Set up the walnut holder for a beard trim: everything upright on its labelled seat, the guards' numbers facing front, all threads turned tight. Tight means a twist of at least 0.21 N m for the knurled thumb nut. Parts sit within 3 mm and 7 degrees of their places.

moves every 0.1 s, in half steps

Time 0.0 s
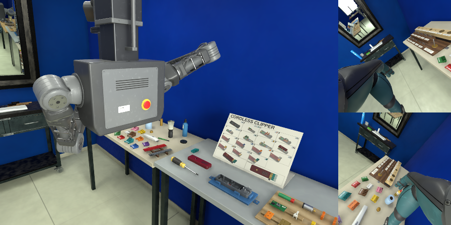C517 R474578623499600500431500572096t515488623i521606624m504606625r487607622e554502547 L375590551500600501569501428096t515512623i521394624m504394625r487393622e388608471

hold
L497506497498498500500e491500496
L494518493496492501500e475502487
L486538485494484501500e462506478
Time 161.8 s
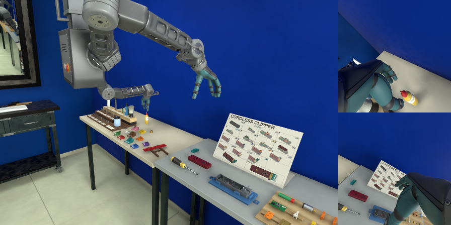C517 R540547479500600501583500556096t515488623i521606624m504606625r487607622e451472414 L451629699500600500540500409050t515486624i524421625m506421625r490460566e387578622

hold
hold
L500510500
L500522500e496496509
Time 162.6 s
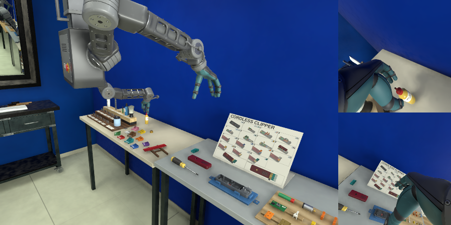C517 R540547479500600501583500556096t515488623i521606624m504606625r487607622e451472414 L451638700500600500540500408050t515486624i524421625m506421625r490460566e387577624

L500544500
L500542500
L500534500
L500524500
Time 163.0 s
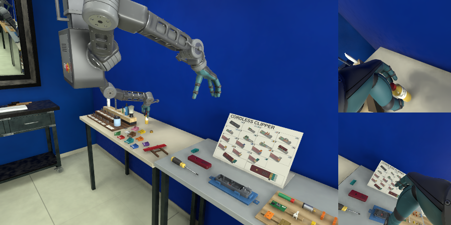C517 R540547479500600501583500556096t515488623i521606624m504606625r487607622e451472414 L452647700500600500540500408050t515486624i524421625m506421625r490460566e390576624

L500512500
hold
L500500500
hold
Lt500494500i500505500m500505500
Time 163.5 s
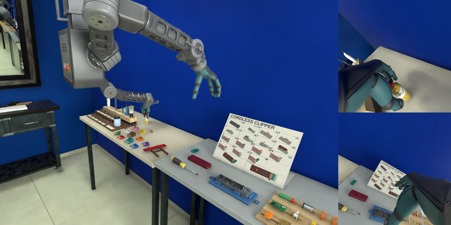C517 R540547479500600501583500556096t515488623i521606624m504606625r487607622e451472414 L452649700500600500540500408050t515486624i524421625m506421625r490460566e390576624

Lt500488500i500512500m500511500
Lt500488500i500511500m500511500
Lt500490500i500510500m500511500
Lt500498500i500504500m500504500
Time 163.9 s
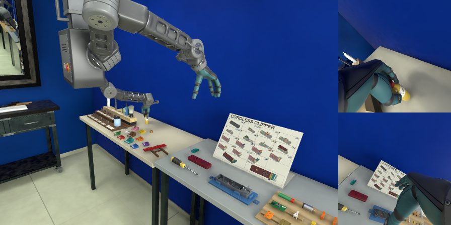C517 R540547479500600501583500556096t515488623i521606624m504606625r487607622e451472414 L452648700500600500540500408025t515474624i524434625m506434625r490460566e390576624

Lt500502500i500499500m500499500
Lt500494498i499501499m500501499r500500499
Lt501487497i499505499m500505498r500500497
Lt501483496i499509498m500508498
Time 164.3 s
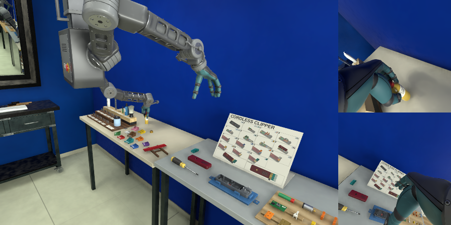C517 R540547479500600501583500556096t515488623i521606624m504606625r487607622e451472414 L452649700500600500540500408023t515472624i523433625m506434625r490460564e390576624

Lr500500497
Li499510497m500508497r500500497
L500498500
Li499509498r500500497
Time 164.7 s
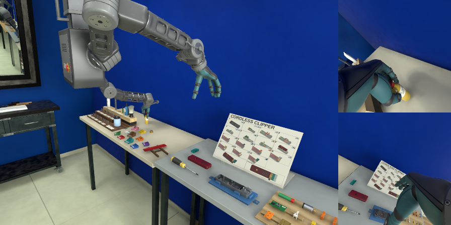C517 R540547479500600501583500556096t515488623i521606624m504606625r487607622e451472414 L452648700500600500540500408023t515473624i524435625m507435625r490460560e390576624

hold
Lr500499497
hold
L500498500
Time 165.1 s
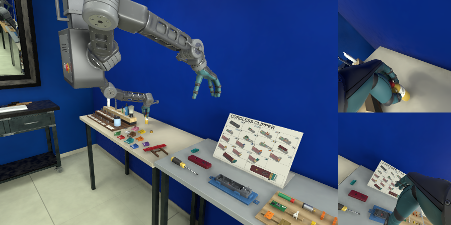C517 R540547479500600501583500556096t515488623i521606624m504606625r487607622e451472414 L452648700500600500540500408023t515473624i524435625m507435625r490459557e390576624

L500490500r500499499
L498480500
L489462505500496498500
L476446510500490498500t502484496r499499499
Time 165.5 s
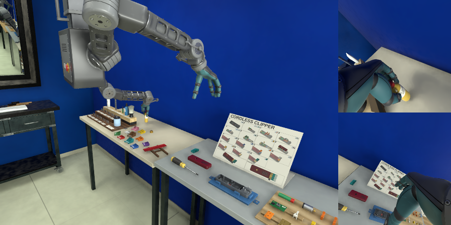C517 R540547479500600501583500556096t515488623i521606624m504606625r487607622e451472414 L450643700501600500542500409023t515473624i524435625m507435625r490458556e388577624

L455432517502480498500
L437424522501474496500
L426420527501470494500
L424420528501468494500
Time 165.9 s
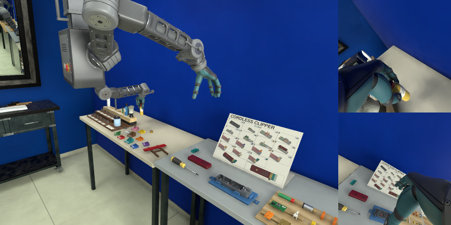C517 R540547479500600501583500556096t515488623i521606624m504606625r487607622e451472414 L437627705505600501558498419023t516472624i524435625m507435625r489457556e380579625

L424420526501466496500
L424420526501468496500e469496517
L422422528501468496500e472494521
L423422530501468496500e478492521
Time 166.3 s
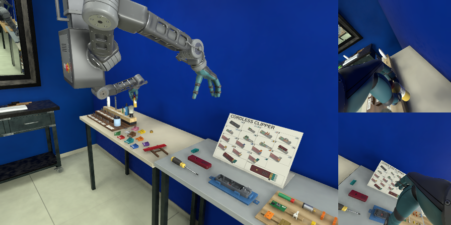C517 R540547479500600501583500556096t515488623i521606624m504606625r487607622e451472414 L421610711508600504576496435023t516472624i524435625m507435625r489457556e373579627

L422432528501466496500e482492520
L418448527501466496500e482490519
L413478530501464496500
L411504531503462493500
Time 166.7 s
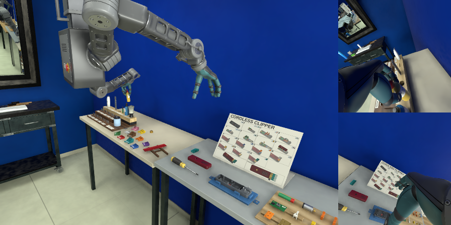C517 R540547479500600501583500556096t515488623i521606624m504606625r487607622e451472414 L404602717511599507589493456023t516472624i524435625m507435625r489457556e369577631

L410528529503462493500
L410540529501464494500
L420556528501466496500
L434570523501472496500
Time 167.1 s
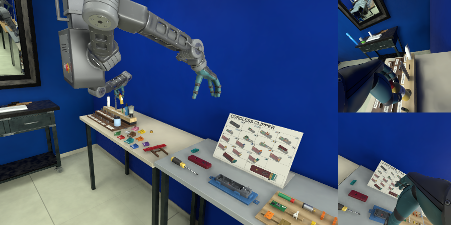C517 R540547479500600501583500556096t515488623i521606624m504606625r487607622e451472414 L386612723513599511597489480023t516472624i524435625m507435625r489457556e366577631

L452580515502480498500
L467578510502486500500
L484558504502492500500
L492534502
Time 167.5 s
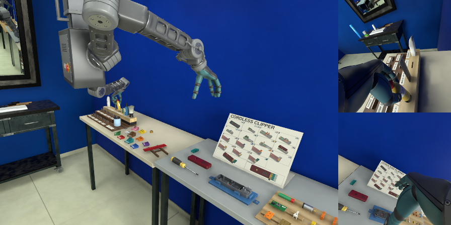C517 R540547479500600501583500556096t515488623i521606624m504606625r487607622e451472414 L380626725514598512599488488023t516472624i524435625m507435625r489457556e366578631

L498514500
hold
hold
hold
L500502500502500500500
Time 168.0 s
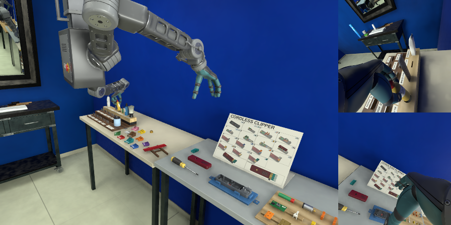C517 R540547479500600501583500556096t515488623i521606624m504606625r487607622e451472414 L380627725514598512599488488023t516472624i524435625m507435625r489457556e366578630

L502506500504500501500
L503510497504500501500
L505512497504502501500
L503510497
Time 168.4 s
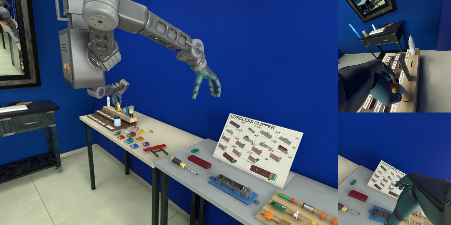C517 R540547479500600501583500556096t515488623i521606624m504606625r487607622e451472414 L381629725513598515599489487023t516472624i524435625m507435625r489457556e366579629

L502508498
L498506498
L496506499e492500502
L498504498
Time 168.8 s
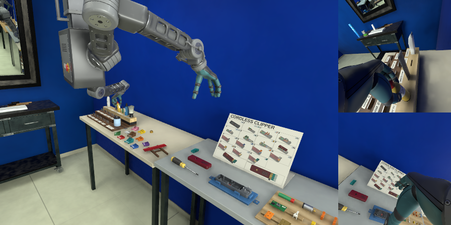C517 R540547479500600501583500556096t515488623i521606624m504606625r487607622e451472414 L381630724513598516598489487023t516472624i524435625m507435625r489457556e365579628

L500504502498500502500
L505506503494500508500
L508506506490500510500
L509504510490500510500
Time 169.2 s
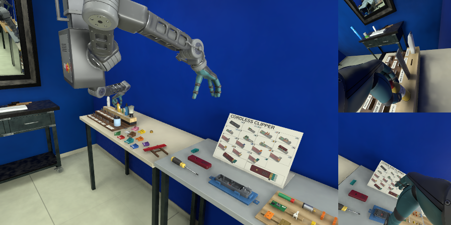C517 R540547479500600501583500556096t515488623i521606624m504606625r487607622e451472414 L381632725509599512599493487023t516472624i524435625m507435625r489457556e367577631

L506506509490500510500i498509497m499507498
L506506507490500510500
L506508507492500508500
L506508507494500508500
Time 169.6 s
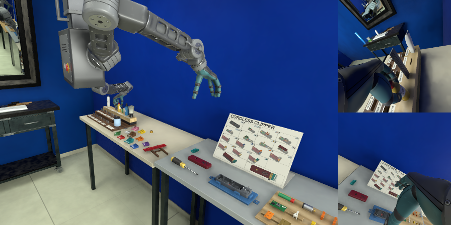C517 R540547479500600501583500556096t515488623i521606624m504606625r487607622e451472414 L383633726502600505599499487022t516473624i524435625m506435625r489457556e371573637

L503510503495498505500
L502510502
L500512500
L500512500
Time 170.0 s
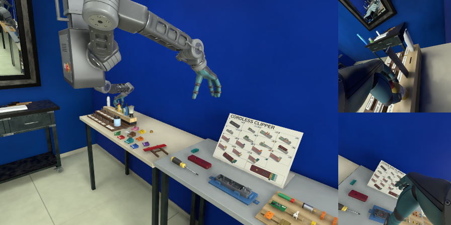C517 R540547479500600501583500556096t515488623i521606624m504606625r487607622e451472414 L383635727500600503599501488022t516473624i523435625m506435625r489457556e374570639

L500512500
L500512500
L500512500
L500510500
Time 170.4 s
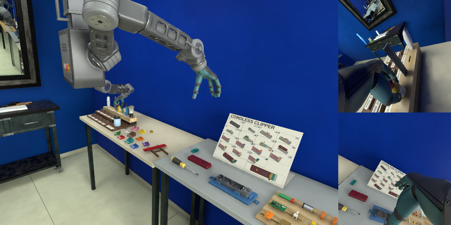C517 R540547479500600501583500556096t515488623i521606624m504606625r487607622e451472414 L383638727500600503599501488022t516473624i523435625m506435625r489457556e375570639

L498510500
L500508500
hold
L500504498
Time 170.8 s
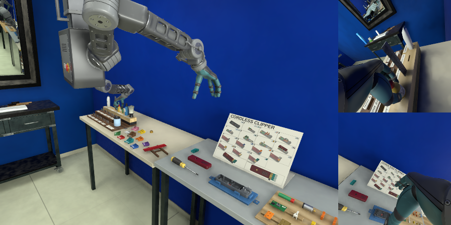C517 R540547479500600501583500556096t515488623i521606624m504606625r487607622e451472414 L383639727500600503599501488022t516473624i523435625m506436625r489457556e375569640

hold
Lt501485496m500505498
Lt501493498i500504499m500503499
Lt500501500i500499500m500499500
Lt500502500i500498500m500498500
Lt500504500i500496500m500496500
Lt500509500i500490500m500489500r500501503
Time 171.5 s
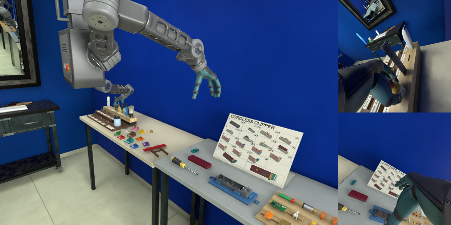C517 R540547479500600501583500556096t515488623i521606624m504606625r487607622e451472414 L383639727500600503599501488028t516476624i524432625m506433625r489457556e375569640

Lm500491500r500501505
Lt500505500i500495500r501501505
Lr501501506
Lr500501505
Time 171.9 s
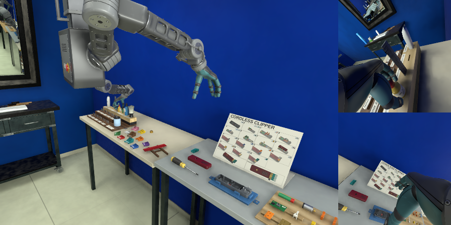C517 R540547479500600501583500556096t515488623i521606624m504606625r487607622e451472414 L383640727500600503599501488044t516483624i524424625m506424625r490459562e375569640

Lr500501504
hold
hold
L500494500
